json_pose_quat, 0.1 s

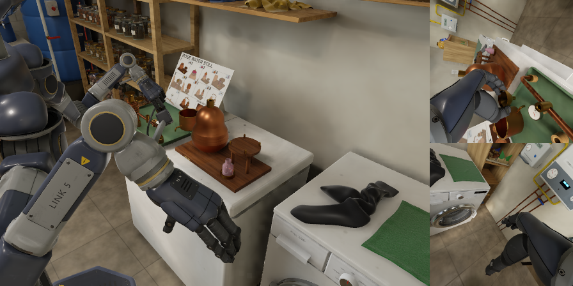R 312 -528 316, 5 1 -100, 71 -70 3, 96, tips 15 -12 123, 21 106 124, 4 106 125, -13 107 122, -28 104 102. L 514 328 145, 46 4 -89, -9 100 0, 33, tips 15 -21 124, 24 -69 125, 5 -69 125, -10 -41 56, -22 -41 51. Base. Camera 170 -837 712, 40 75 -53, 89 -46 2
{"right": {"position": [0.312, -0.528, 0.316], "rotation": [0.006, 0.922, 0.386, 0.022], "gripper": 0.096, "thumb": [0.015, -0.012, 0.123], "index": [0.021, 0.106, 0.124], "middle": [0.004, 0.106, 0.125], "ring": [-0.013, 0.107, 0.122], "little": [-0.028, 0.104, 0.102]}, "left": {"position": [0.514, 0.328, 0.145], "rotation": [0.235, -0.043, 0.971, 0.011], "gripper": 0.033, "thumb": [0.015, -0.021, 0.124], "index": [0.024, -0.069, 0.125], "middle": [0.005, -0.069, 0.125], "ring": [-0.010, -0.041, 0.056], "little": [-0.022, -0.041, 0.051]}, "base": [0.000, 0.000, 0.000]}

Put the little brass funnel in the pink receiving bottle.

{"left": {"position": [0.517, 0.275, 0.150], "rotation": [0.235, -0.044, 0.971, 0.008], "gripper": 0.018, "thumb": [0.017, -0.052, 0.114], "index": [0.021, -0.051, 0.120], "middle": [0.005, -0.054, 0.119], "ring": [-0.010, -0.043, 0.056], "little": [-0.021, -0.041, 0.051]}}
